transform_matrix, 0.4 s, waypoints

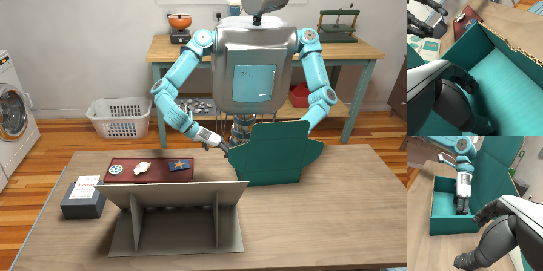R 522 -209 907, -30 26 -92, 52 85 7, 70, tips 15 4 124, 21 89 126, 5 89 125. L 531 -14 797, 0 -1 -100, -12 99 -1, 63, tips 15 -5 124, 21 -82 125, 4 -82 125. Base. Camera 1404 -299 1592, -82 4 -57, 5 100 0
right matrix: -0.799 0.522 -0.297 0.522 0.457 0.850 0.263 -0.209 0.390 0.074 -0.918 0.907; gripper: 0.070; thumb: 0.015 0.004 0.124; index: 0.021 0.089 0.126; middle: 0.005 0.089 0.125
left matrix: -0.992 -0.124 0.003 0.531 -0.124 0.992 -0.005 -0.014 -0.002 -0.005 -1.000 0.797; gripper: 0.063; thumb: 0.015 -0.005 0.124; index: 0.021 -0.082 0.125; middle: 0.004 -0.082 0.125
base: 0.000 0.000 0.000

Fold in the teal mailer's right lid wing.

right matrix: -0.354 0.853 -0.383 0.561 0.528 0.520 0.671 -0.226 0.772 0.036 -0.635 0.907; index: 0.022 0.089 0.125; middle: 0.005 0.090 0.125
left matrix: -0.993 -0.122 -0.001 0.529 -0.122 0.993 -0.002 -0.011 0.001 -0.002 -1.000 0.782; gripper: 0.048; thumb: 0.015 -0.016 0.125; index: 0.021 -0.079 0.125; middle: 0.004 -0.081 0.125
